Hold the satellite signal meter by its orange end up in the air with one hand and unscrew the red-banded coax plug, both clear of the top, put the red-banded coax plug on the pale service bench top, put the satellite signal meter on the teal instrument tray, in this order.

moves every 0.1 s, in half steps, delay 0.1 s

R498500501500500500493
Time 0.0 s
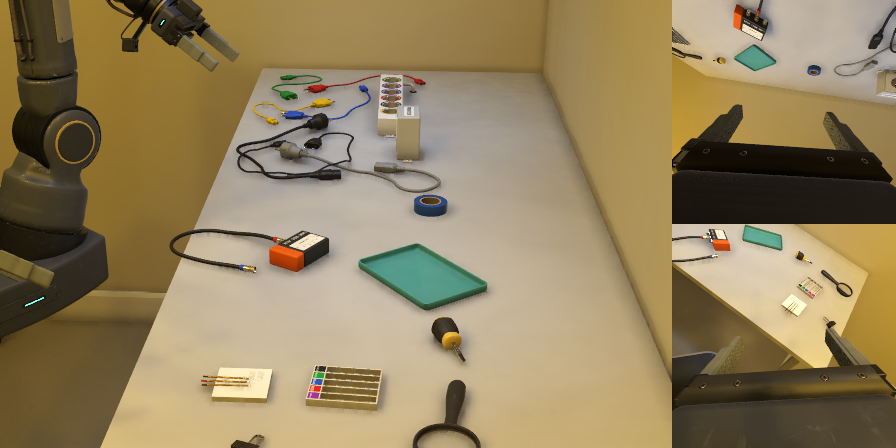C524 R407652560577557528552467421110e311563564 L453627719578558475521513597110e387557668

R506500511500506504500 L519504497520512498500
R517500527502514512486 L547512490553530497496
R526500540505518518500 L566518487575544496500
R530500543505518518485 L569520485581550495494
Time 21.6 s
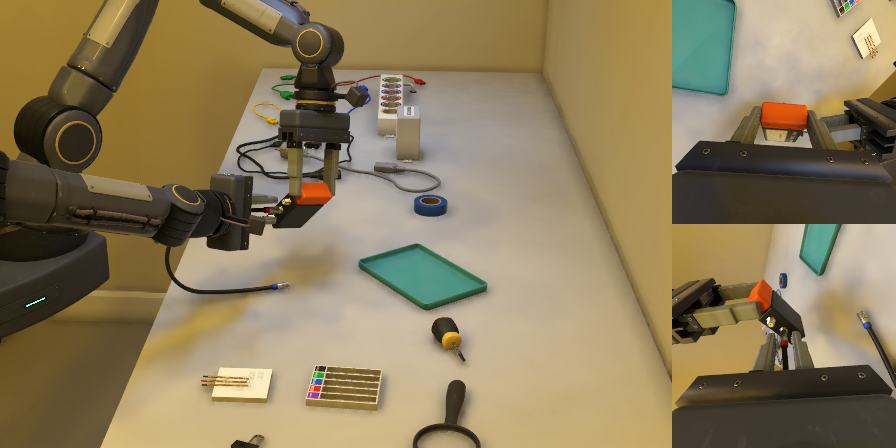C524 R477666648555524580478596486021e391622552 L492661650496594465426474438059e430578705

R501498502552518542500
R497498499520508516500
hold
hold
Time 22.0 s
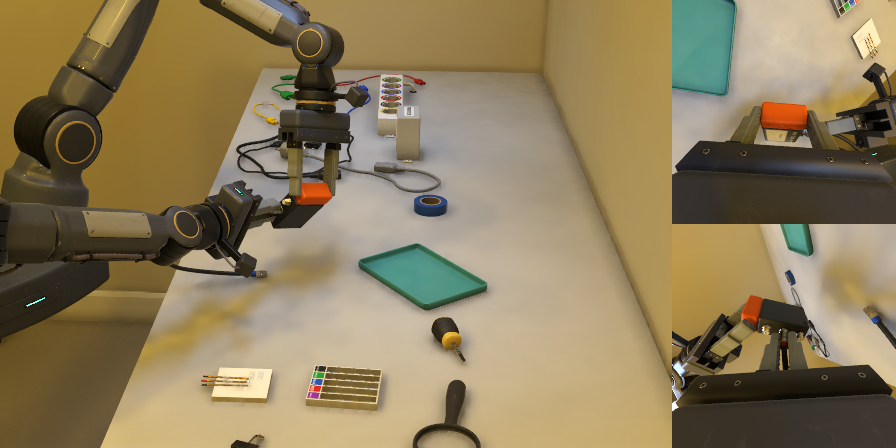C524 R477666649558516580459591511010e391631549 L492661650496594465426474438059e430578705

hold
R498500501495498496500
R496500502470490473500
R496500500437478446500
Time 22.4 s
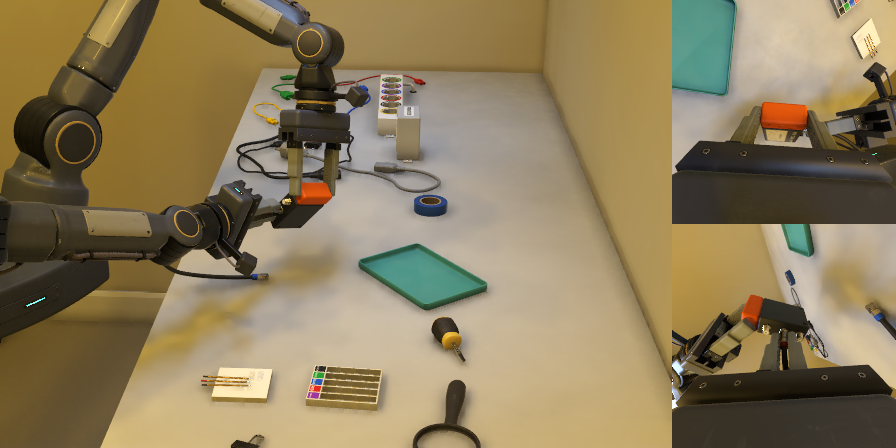C524 R477666649557519580466594502010e391629550 L492661650496594465426474438059e430578705

R497500499416472429500
R497500499414470428500
R497500499413470427500
R499500498416472429500
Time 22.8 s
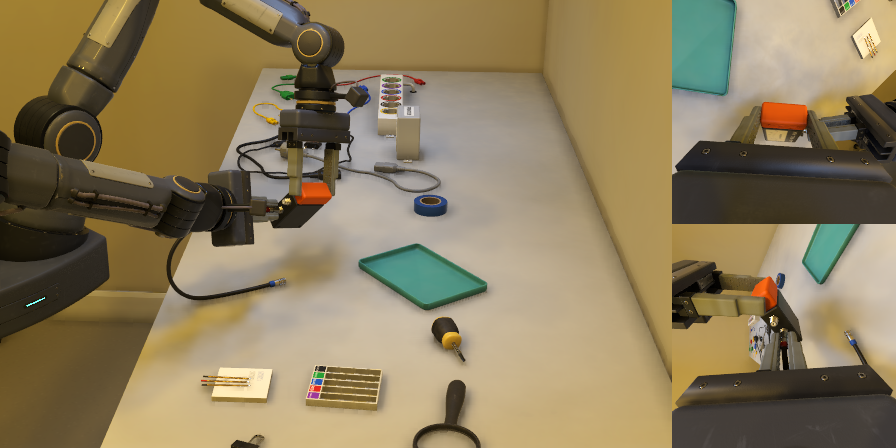C524 R477667649555539574520579443010e391610559 L492661650496594465426474438059e430578705

R499500498415470428500
R498498496416470429500
R499498498415470428500
R499498498416470429500
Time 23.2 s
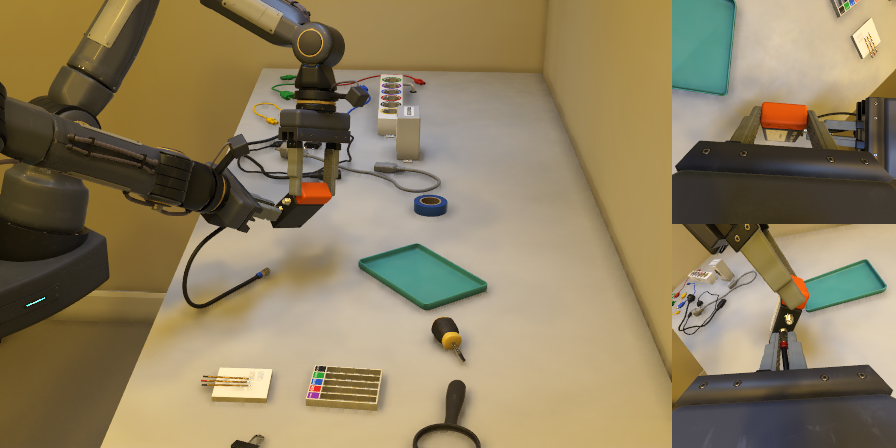C524 R477667648565550558562511422010e389599568 L492661650496594465426474438059e430578705

R499498498415470428500e491458559
R497496499415470428500
R498496501414470428500
R498494501415470430500 L498496501499498498500
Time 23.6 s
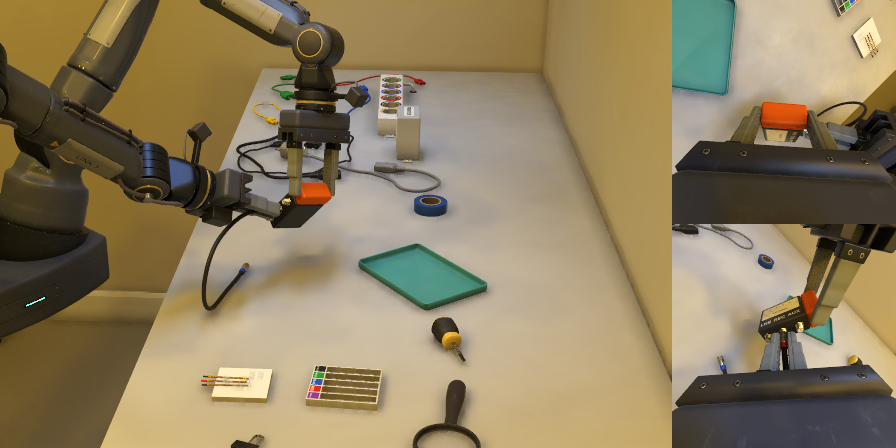C524 R478667648579543543560434455010e387590583 L492661650496594466426474438059e430578705

R497496499416470429500 L497498499
R496496497414470428500
R495494498415472430500
R495494498419474435500
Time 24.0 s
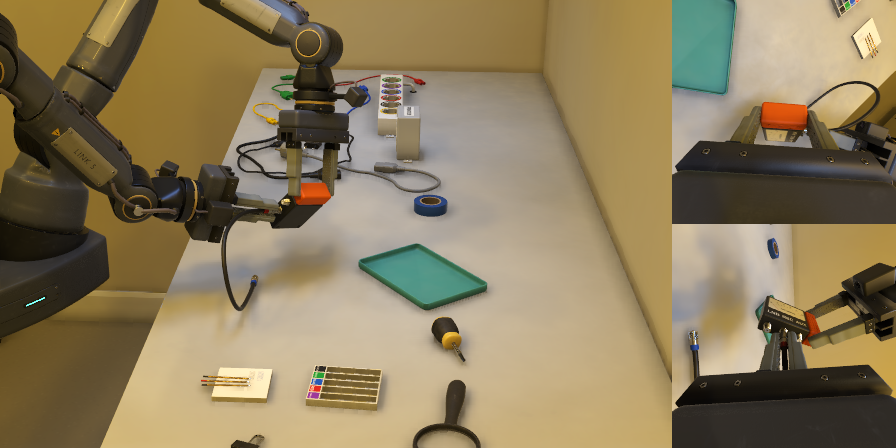C524 R478666647588524540518403518010e387589598 L492661650496594465426474438059e430578705

R496496500446482454500e503510548 L501498502499500498500
R496496500480492484500
hold
R495498498
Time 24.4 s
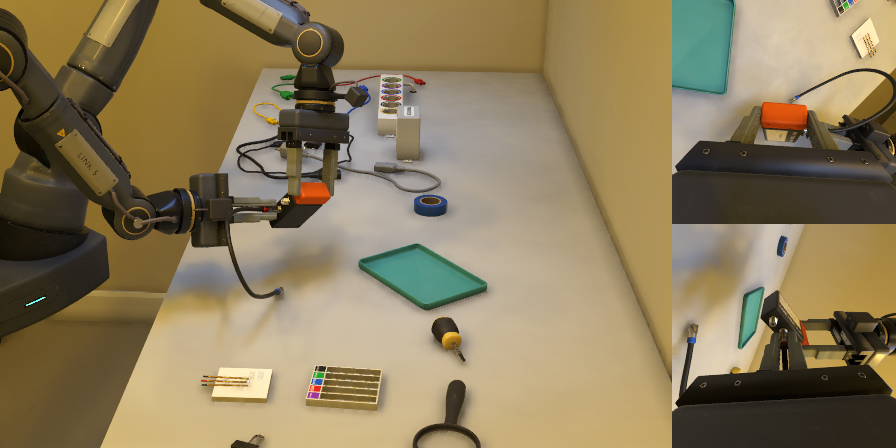C524 R477666647589517543496410542010e387590604 L492661650495593465426473438059e430578705

hold
hold
hold
hold
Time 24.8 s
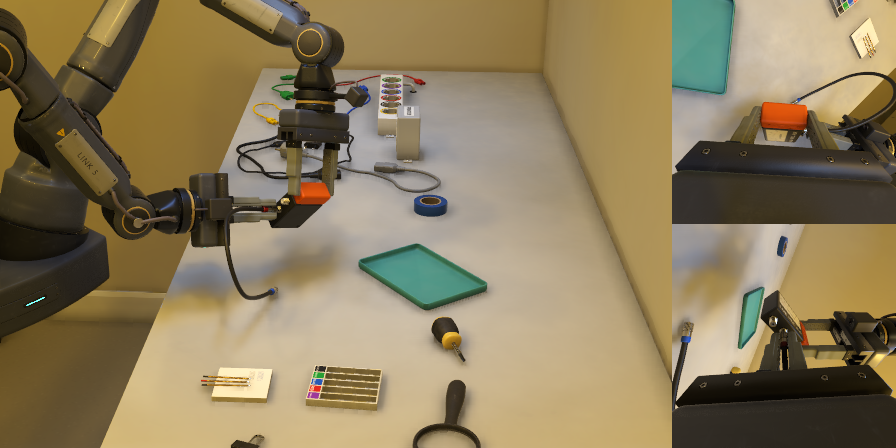C524 R477666647589517543496410542010e387590604 L492661650495593465426473438059e430578705

hold
hold
R495498498503500501511
hold
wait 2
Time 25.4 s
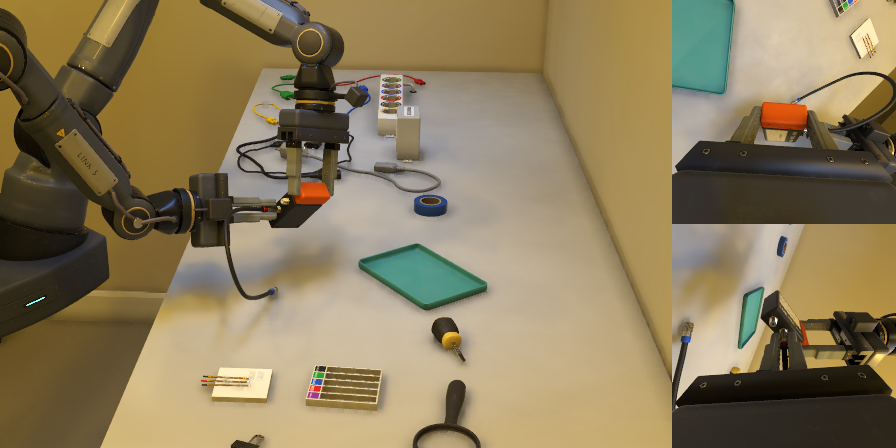C524 R477666647589516543496410542010e387590604 L492661650495593465426473438059e430578705

hold
R499500498 L497496499
R499500498504502503500
R499500498532512526500
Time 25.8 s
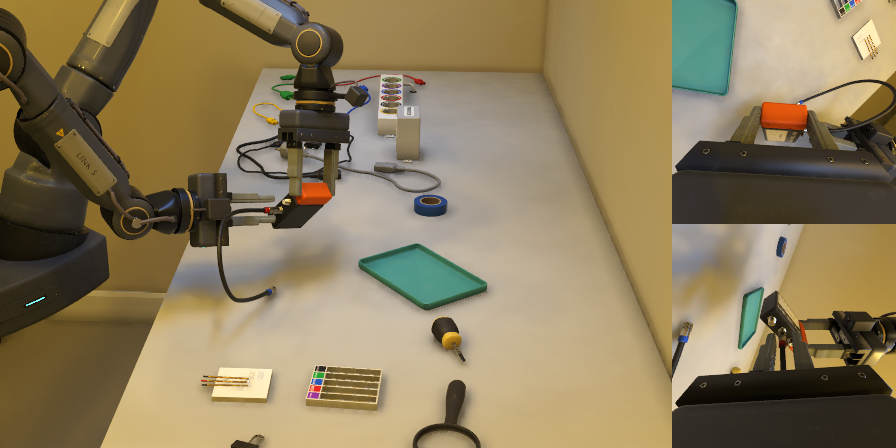C524 R477666647589516543496409541021e387590604 L492661650497594465426474438059e430578705

R499502498563524554500
R497500499583528569500e495490432
R496500502586528572500
R496500502587530573500
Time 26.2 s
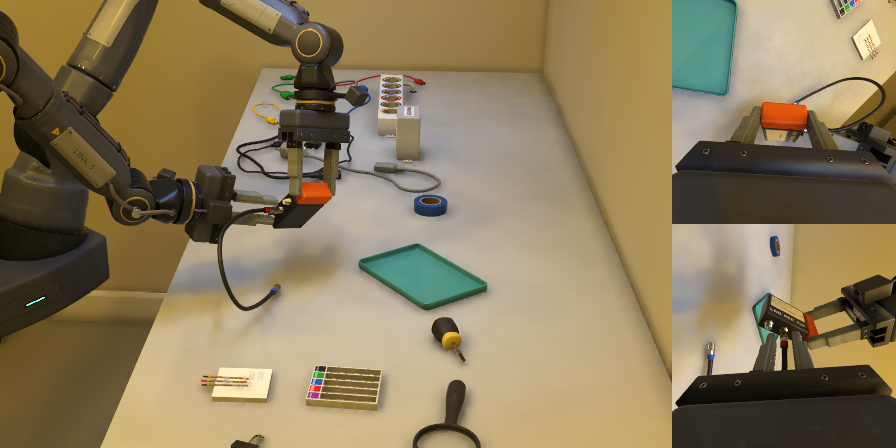C524 R477667647586531540537407494021e386589591 L492661650497594465426474438059e430578705

R496500502585528572500
R496498500586528572500
R496498500585528570500
R496500502586530572500
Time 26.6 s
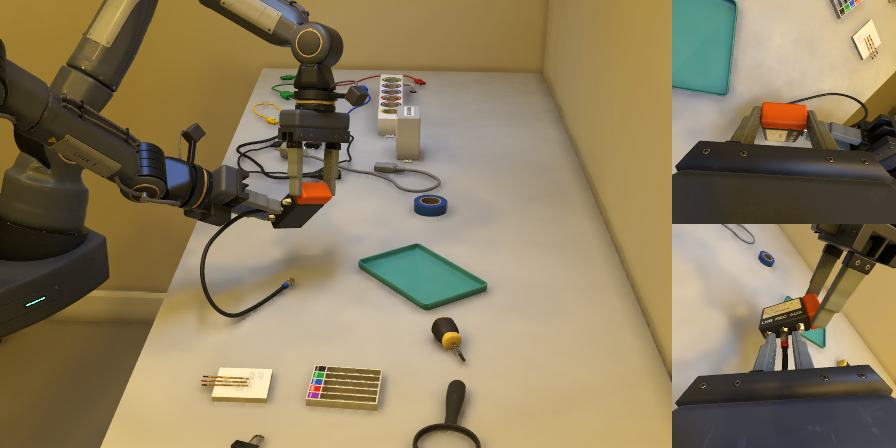C524 R477667647574547548566459437021e387594574 L492661650497594465426474438059e430578705

R495500503586530572500
R495498503586530572500
R496496502585528570500
R496498502586528572500
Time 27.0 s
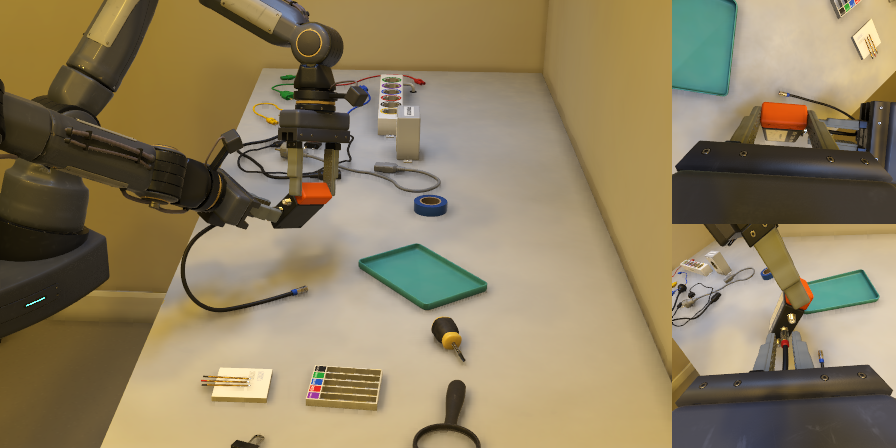C524 R477667648560548564550539423021e389603563 L492661650497594465426474438059e430578705

R496498502585528570500e511568453
R496496502586530572500
R498496501586530572500
R499496503586530572500e505592459
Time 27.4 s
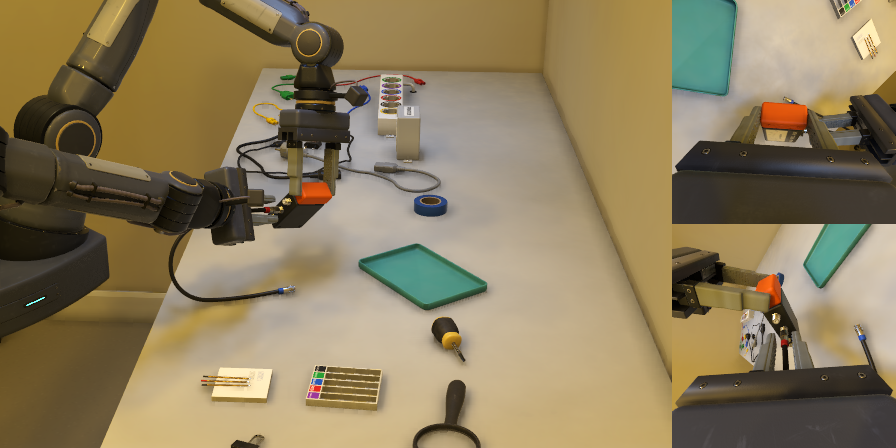C524 R477666648554532578500592462021e391618554 L492661650497594465426474438059e430578705

R501498502582528567479
R500498500552518542500
R498498501521508518500
hold
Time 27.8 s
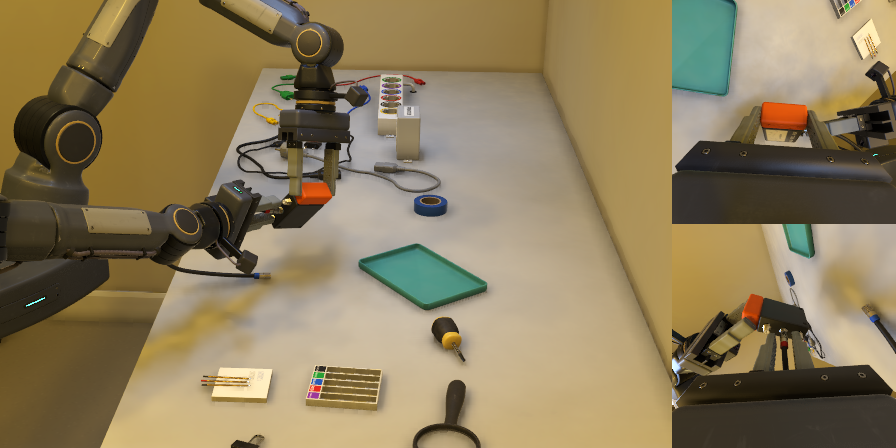C524 R477666648558516580460591511013e391632548 L492661650497594465426474438059e430578705

hold
hold
R496498502495498496500
R496500502469488471500
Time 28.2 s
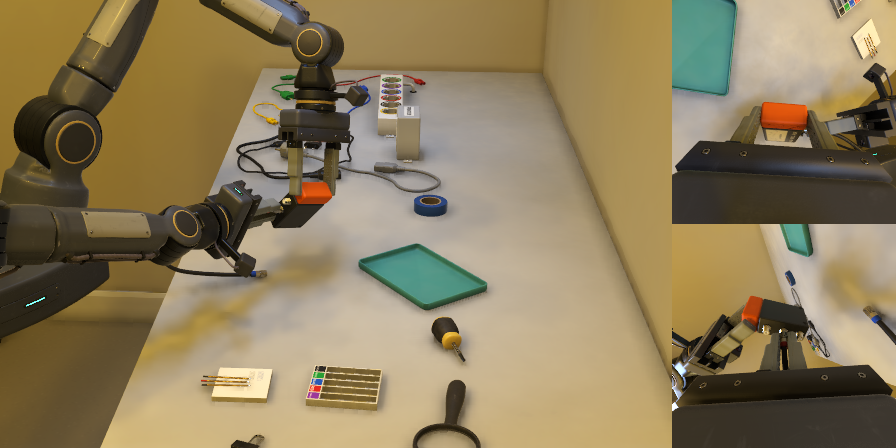C524 R477666648558516580459591511009e391631548 L492661650496594465426474438059e430578705

R496500502436478444500
R496500500416472429500
R497500499414470428500
R497500499413470427500
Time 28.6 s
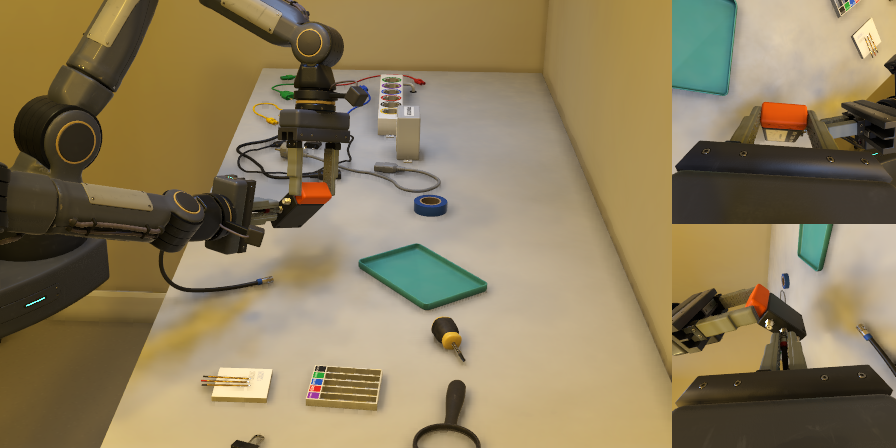C524 R477667648554532578499593463009e391614556 L492661650496594465426474438059e430578705

R497500499415470428500
R499500498414470428500
R499500498414470428500
R499500498415470428500
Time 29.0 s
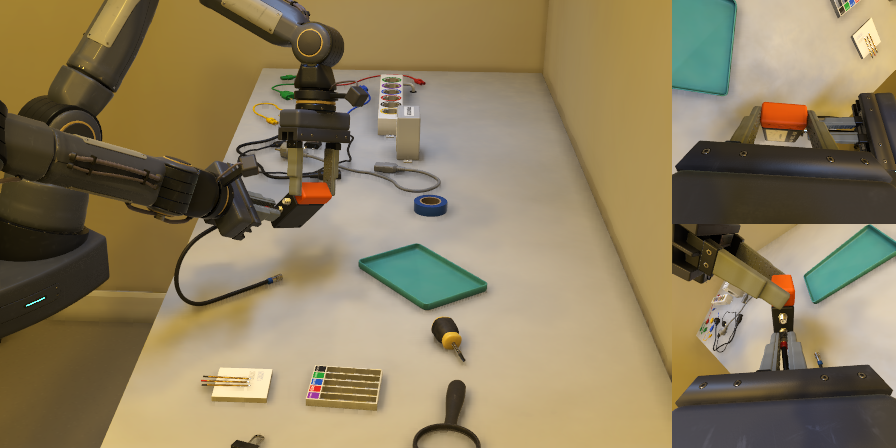C524 R477667648560548564549541423010e389601566 L492661650496594465426474438059e430578705

R499500498413468427500
R499498498415470430500e490456562
R497496499414470428500
R498498501415470428500e492466577
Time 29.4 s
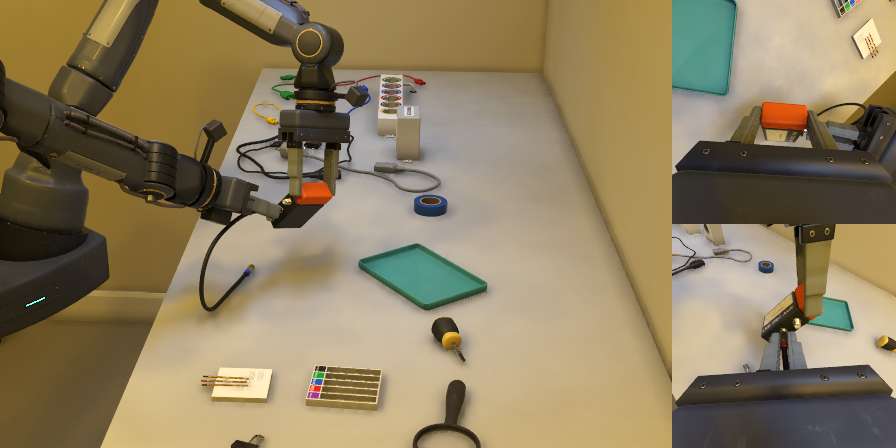C524 R477667648574548548567461437010e387592578 L492661650496594465426474438059e430578705

R500498500414470428500
R497496499416470432500
R496494497415470430500
R496496497414470428500e502504579
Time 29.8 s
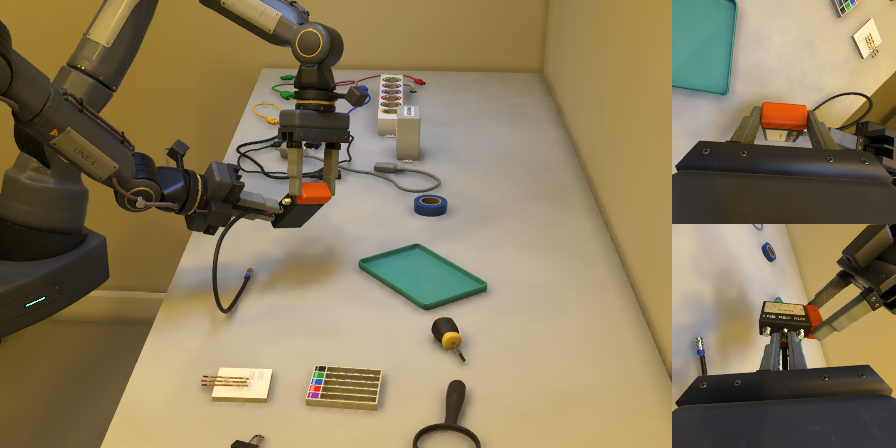C524 R478666647586532540538408493010e386589594 L492661650496594465426474438059e430578705

R495496498418472433500
R494496501448482458500
R496496500479492482500
hold
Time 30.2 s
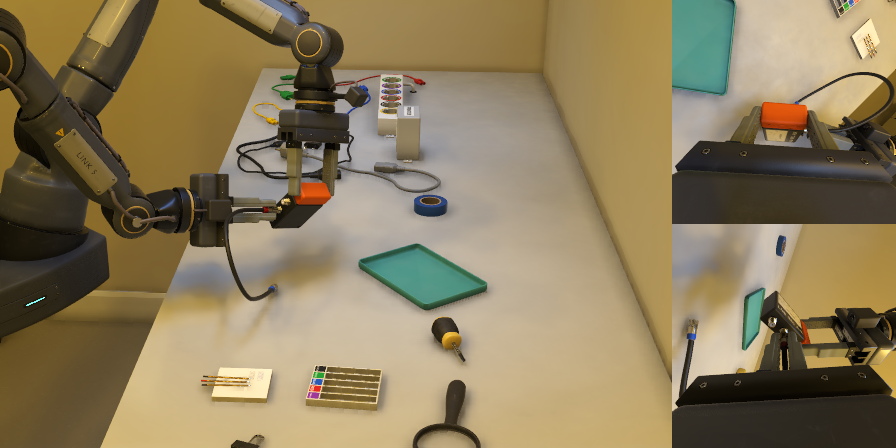C524 R477666647589516543497409542010e387590605 L492661650496594465426473438059e430578705

hold
hold
hold
hold
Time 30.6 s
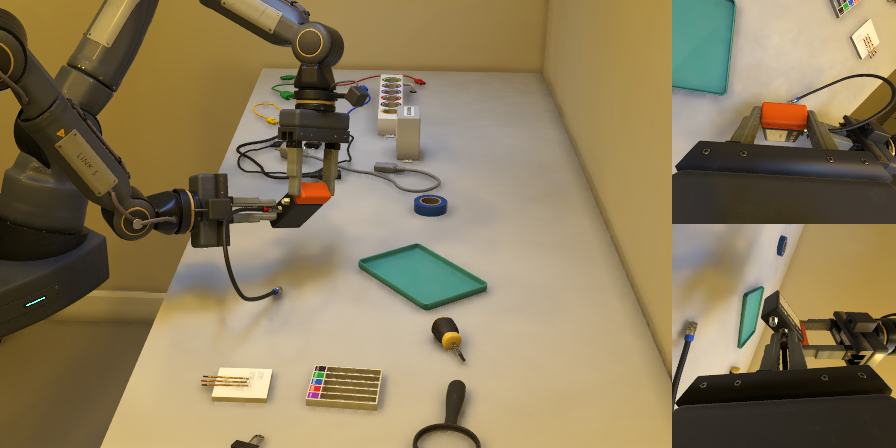C524 R477666647589516543496410542010e387590605 L492661650496594465426473438059e430578705

hold
hold
hold
R496498500503500501511
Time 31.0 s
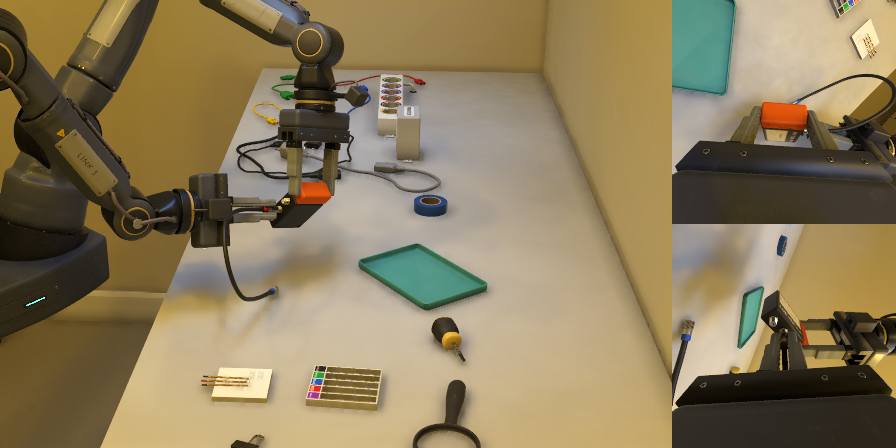C524 R477666647589516543496410542010e387590605 L492661650496594465426473438059e430578705

hold
hold
hold
R496500497505502504500
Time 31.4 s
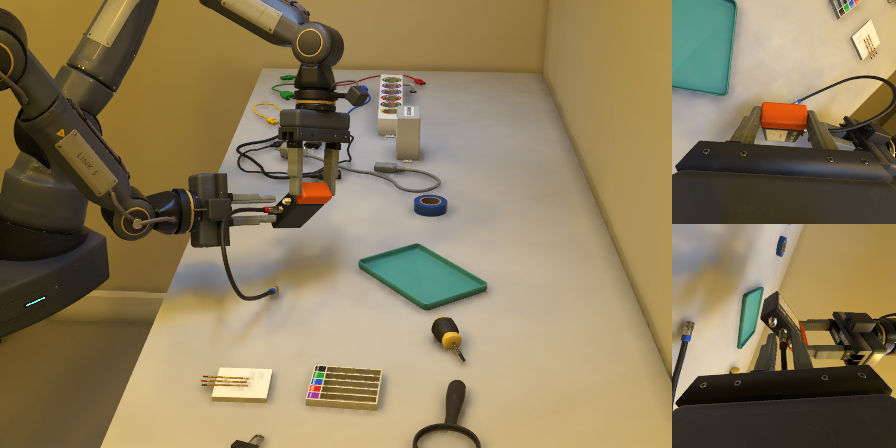C524 R477666648589516543496409542021e387590604 L492661650497594465426474438059e430578705

R499500498531512529500
R499500498564522556500e496488450
R499500498583528569500
R497502499586530572500
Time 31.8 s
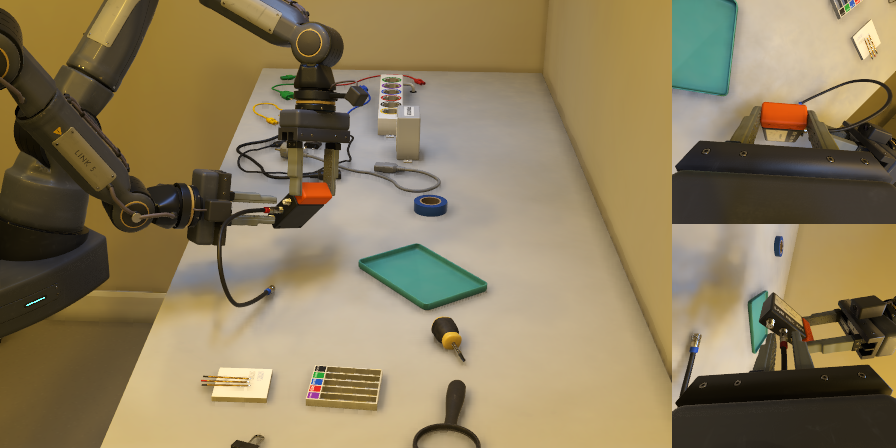C524 R477666647588527540524404511021e386588595 L492661650497594465426474438059e430578705

R496500500586530572500
R496498502586530572500
R496498502586528572500
R496500502586528572500
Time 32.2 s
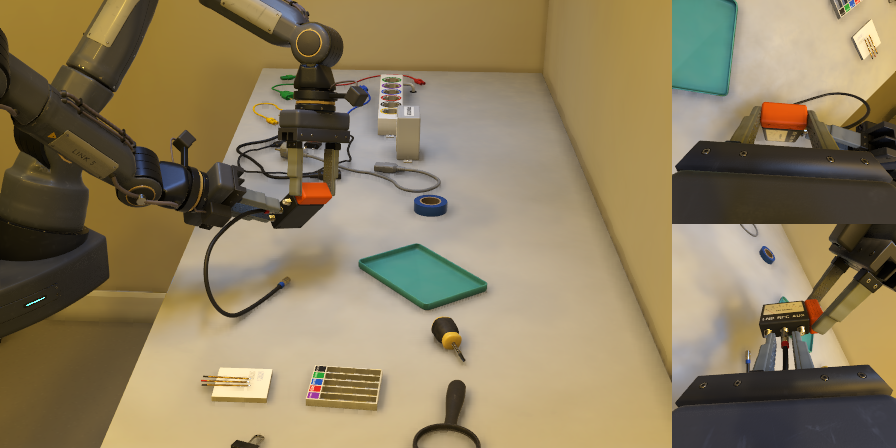C524 R477667647578545544563442448021e387592578 L492661650497594465426474438059e430578705

R496500500584528571500
R495498503584528571500
R495498503585528570500
R496498502588530571500
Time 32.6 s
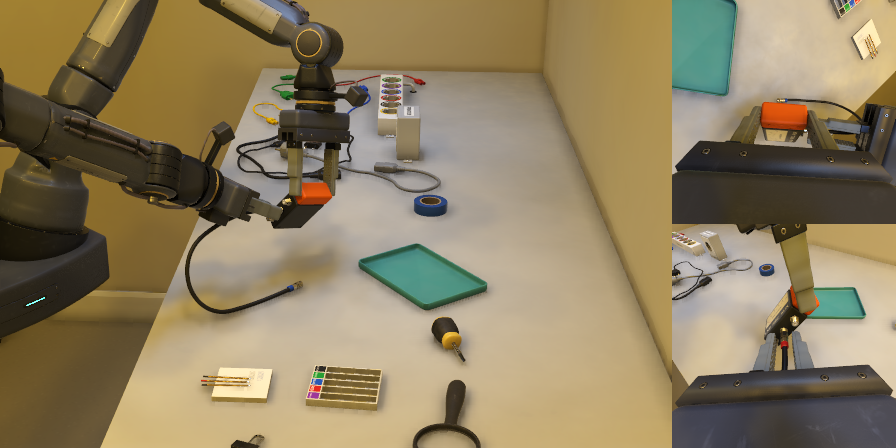C524 R477667648561549562555530422021e389601566 L492661650497594465426474438059e430578705

R496498500585530570500e510562451
R496496502584528571500
R498496501585528570500
R499496503586530572500e508584455
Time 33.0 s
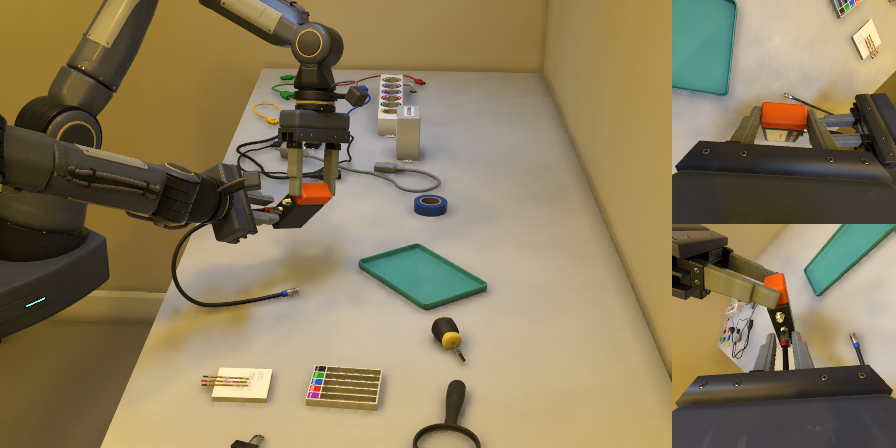C524 R477666648554537575514585448021e391614556 L492661650497594465426474438059e430578705

R498498501584530571500
R499498503581528565479
R498498501555518543500
R497498499520506516500
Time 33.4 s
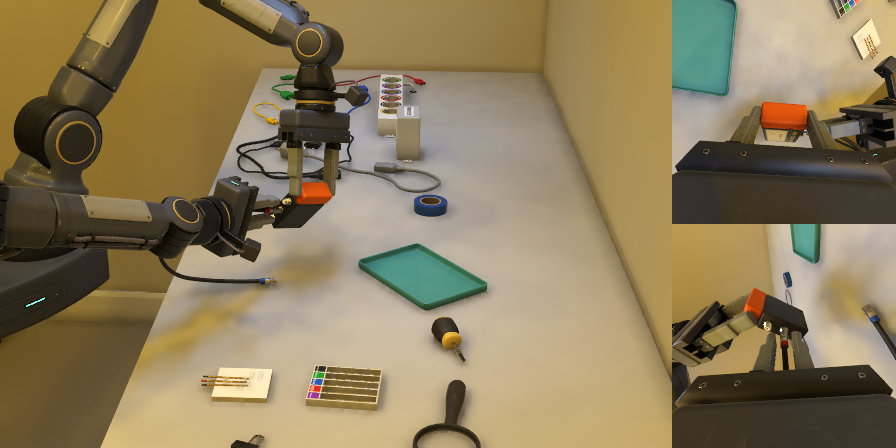C524 R477666648557517580462592507021e391632548 L492661650497594465426474438059e430578705

hold
hold
hold
R498498501495500496500
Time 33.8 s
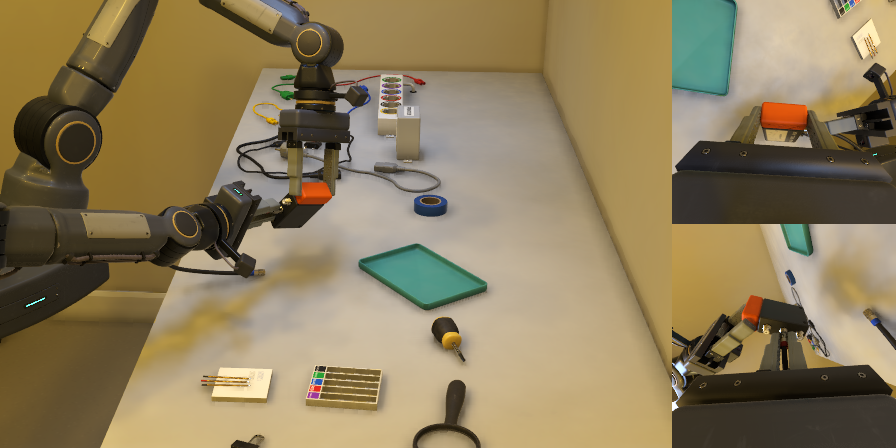C524 R477666648557516580459591511010e391632548 L492661650496594465426474438059e430578705

R496498502467490472500
R496500502435478447500
R496500502417472431500
R497500499413470427500
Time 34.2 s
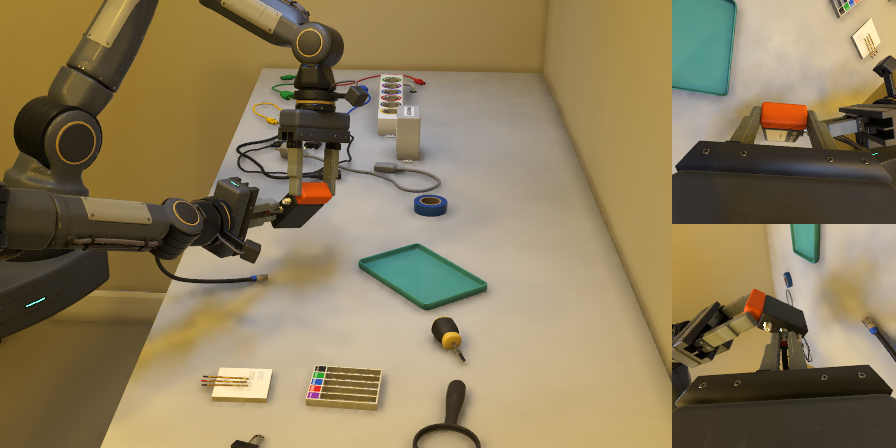C524 R477666648555526580484596479010e391619554 L492661650496594465426474438059e430578705

R497500499413470427500
R499500498415470428500
R499500498415470428500
R499500498413470427500
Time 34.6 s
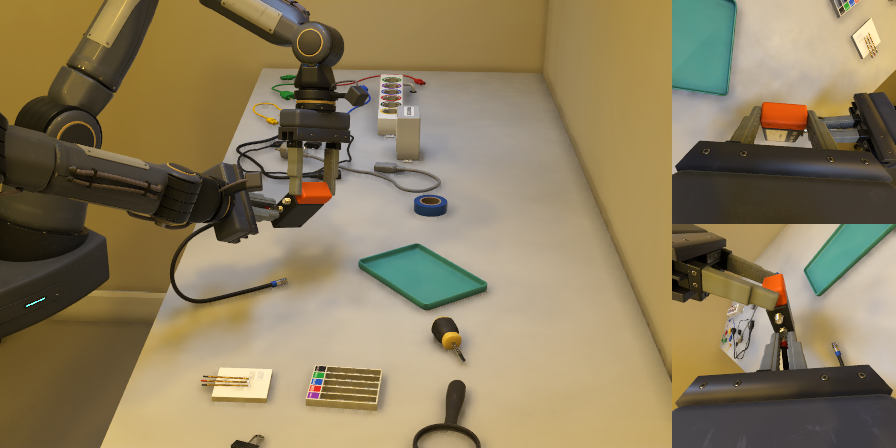C524 R477667648558545568539558429010e390604563 L492661650496594465426474438059e430578705

R497500499415470428500
R499498498416470429500
R499498498416470429500
R500496500416470429500e493462567
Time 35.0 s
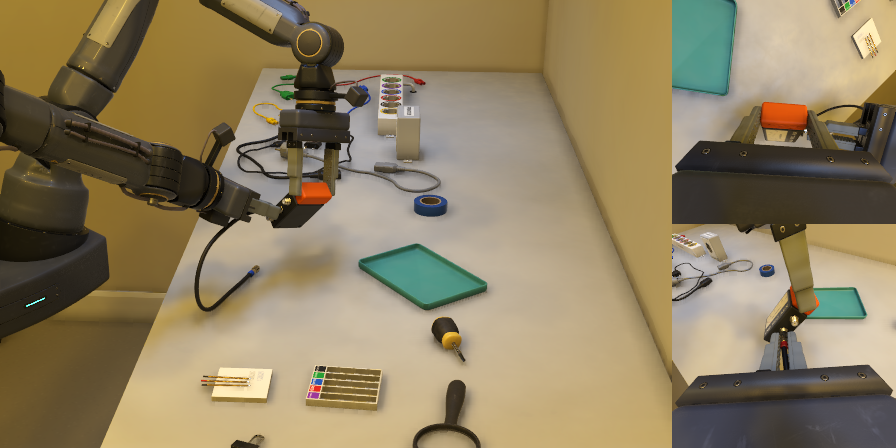C524 R477667648570549552567479429010e388595574 L492661650496594465426474438059e430578705

R500498500416470429500
R498496501415470430500
R497496499415472430500
R497494499414470428500
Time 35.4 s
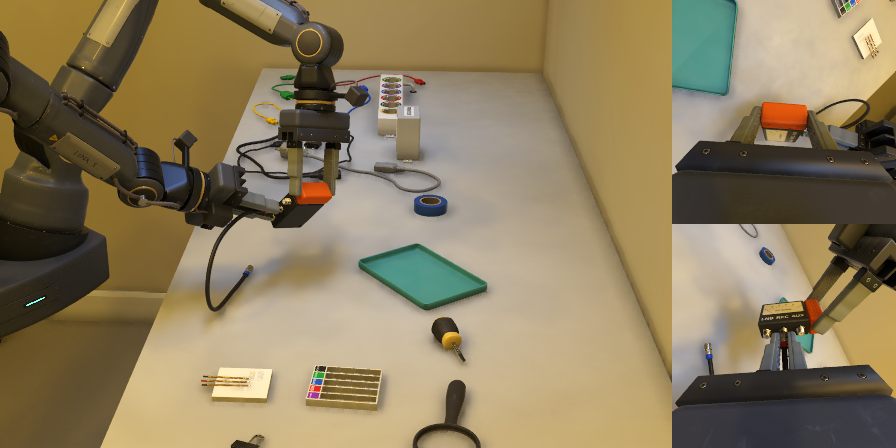C524 R477667647583537541549416477010e386589590 L492661650496594465426474438059e430578705

R495496498414470428500e502504579 L497498499
R495496498421472434500
R496496500447482456500
R496496500
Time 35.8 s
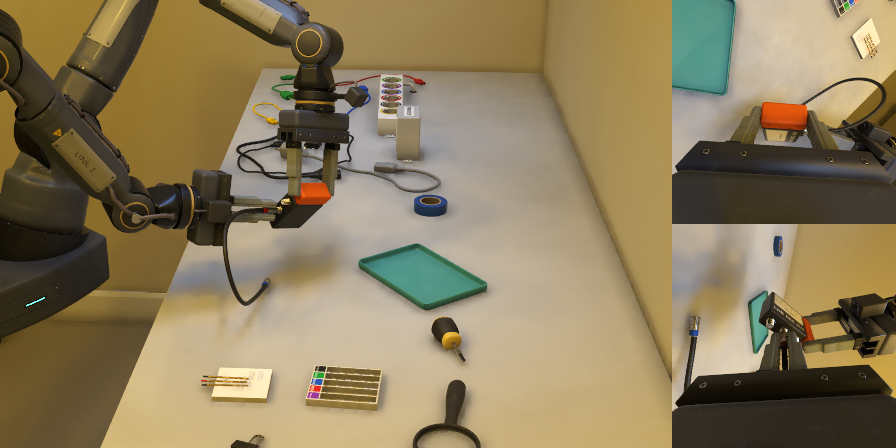C524 R477666647589517543500407538010e387590603 L492661650496594465426474438059e430578705

R496496500496498497500
hold
hold
hold
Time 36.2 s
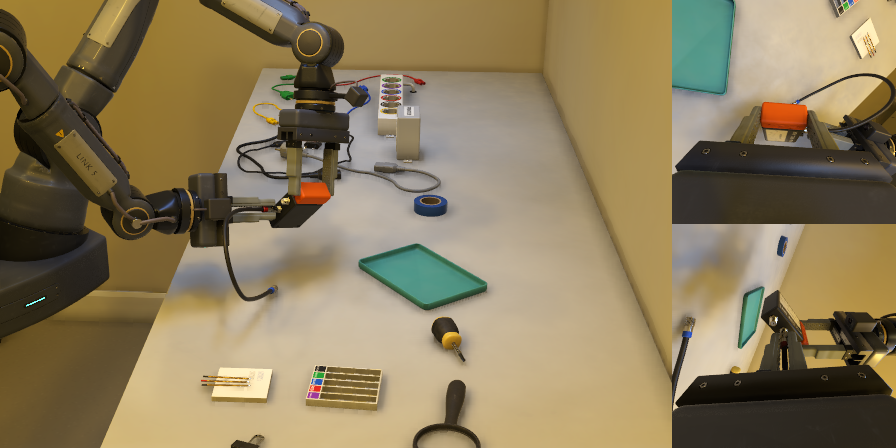C524 R477666647589516543496410543010e387590603 L492661650495594465426473438059e430578705

hold
hold
hold
hold
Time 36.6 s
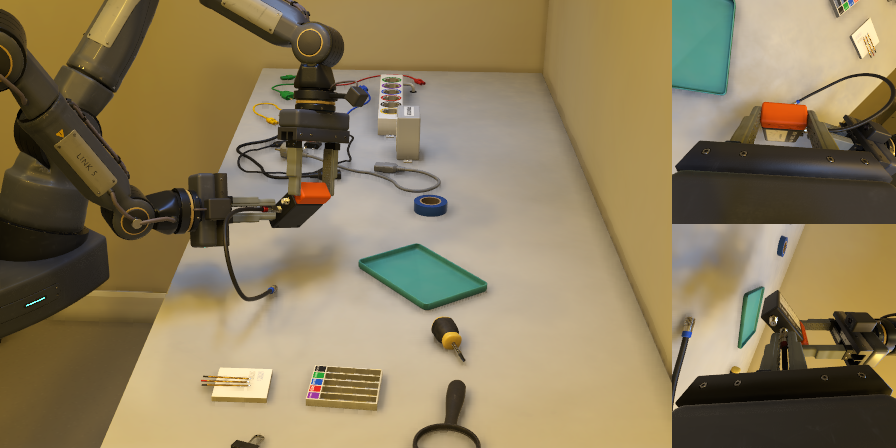C524 R477666647589516543496410543010e387590603 L492661650495594465426473438059e430578705

hold
hold
R496498500503500501511
hold
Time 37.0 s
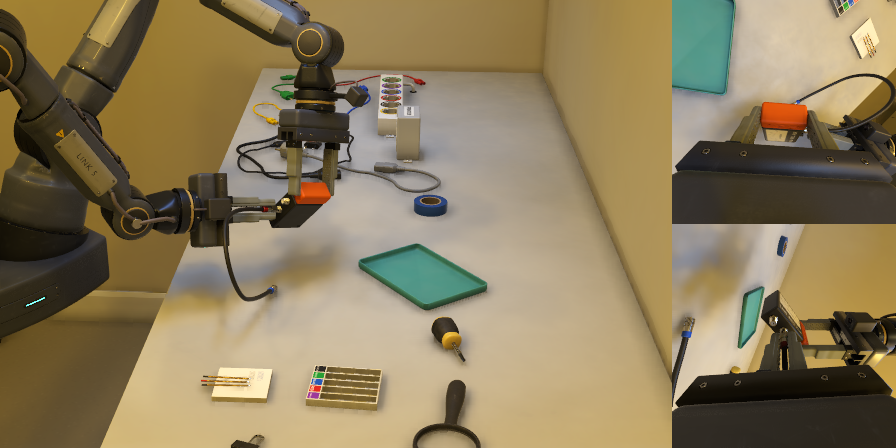C524 R477666647589516543496410543010e387590603 L492661650495594465426473438059e430578705

hold
hold
R498500496
hold
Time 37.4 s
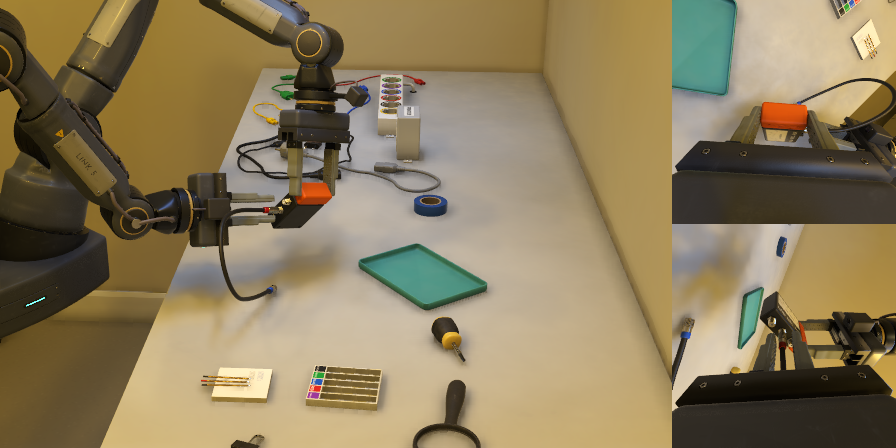C524 R477666647589516543496409542021e387590603 L492661650497594465426474438059e430578705

R499500498520508516500
R500500500553520544500e496490463
R498500501578526565500
R497500499585528572500
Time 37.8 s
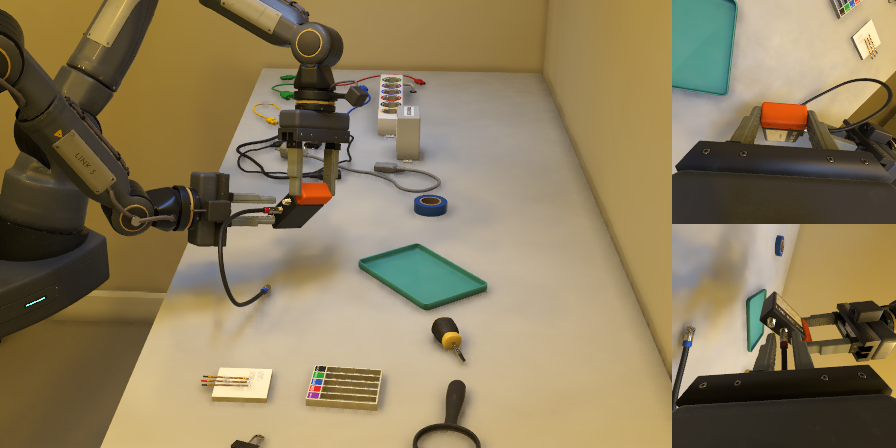C524 R477666647588524540519403517021e386589595 L492661650497594465426474438059e430578705

R497500499585528572500e499502426
R496500502586530572500
R495500503586530572500
R496500500585528570500
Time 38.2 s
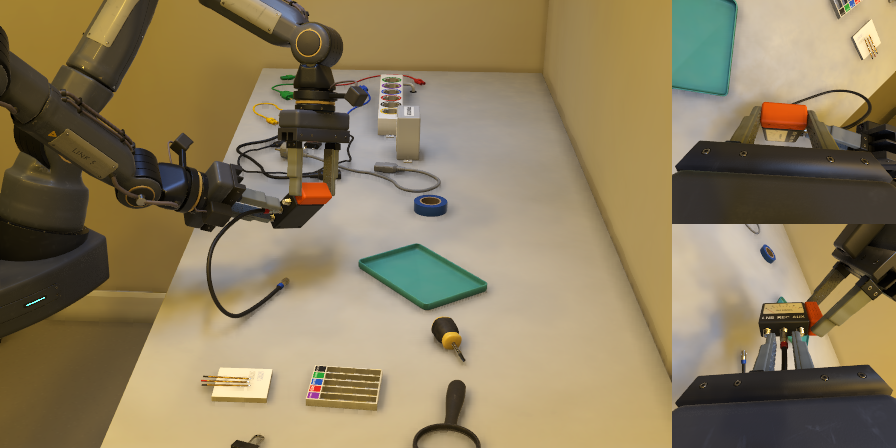C524 R477667647579543543561436453021e387591580 L492661650497594465426474438059e430578705

R496498500585528570500
R495500503584528571500
R495498503586528572500
R496498502586528572500
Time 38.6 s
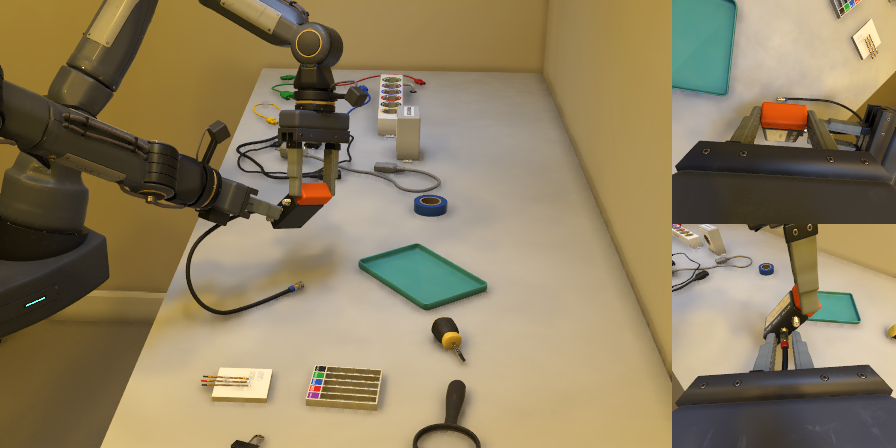C524 R477667648564550558561513422021e389600566 L492661650497594465426474438059e430578705

R498496501585528570500
R496496502583530569500
R496498502584530571500e509572454
R496498502586530572500
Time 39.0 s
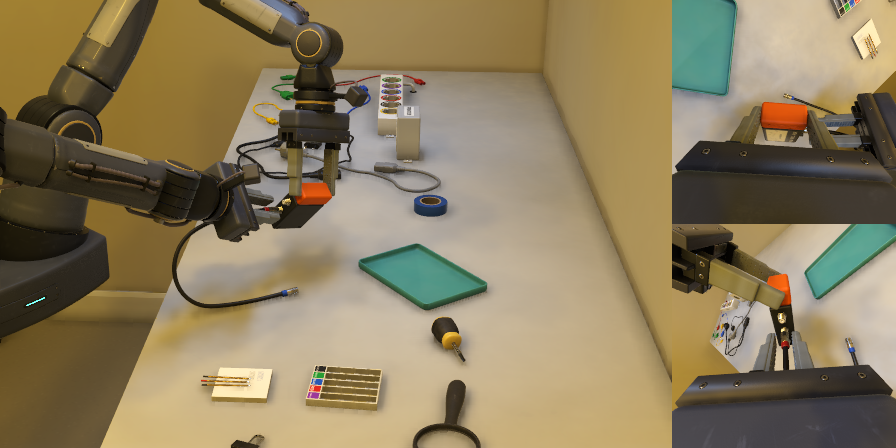C524 R477666648555539574519580443021e391612557 L492661650497594465426474438059e430578705

R498498501586530572500
R499496503586530572500
R499496503568524554479
R498498501532512526500
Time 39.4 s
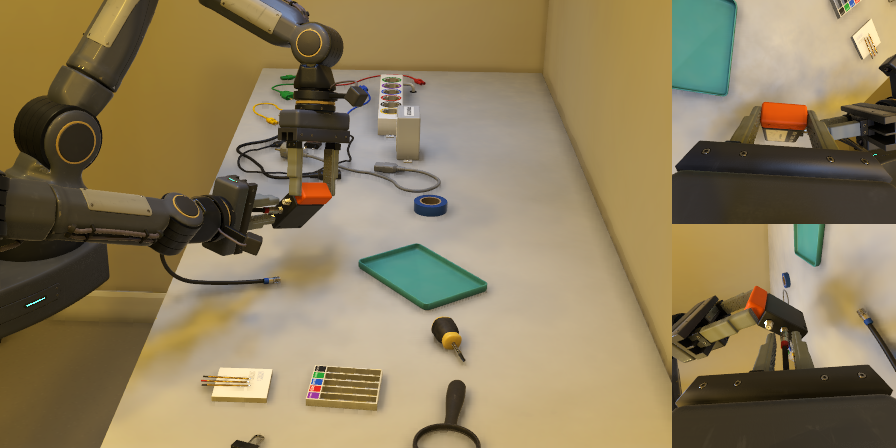C524 R477666648557519580465594503021e391631549 L492661650497594465426474438059e430578705

hold
hold
R497498499
R497498499
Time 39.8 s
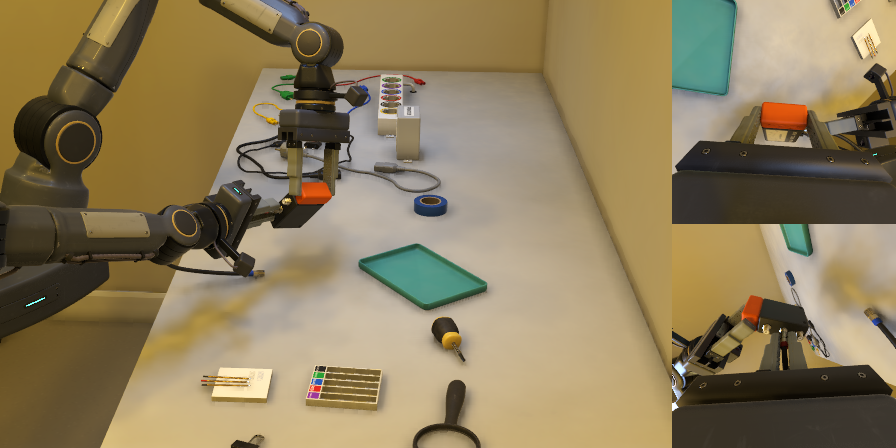C524 R477666648558517580459591511010e391632548 L492661650496594465426474438059e430578705

R497498499482492483500
R496500502448482455500
R496500502422474435500
R497500499414470428500
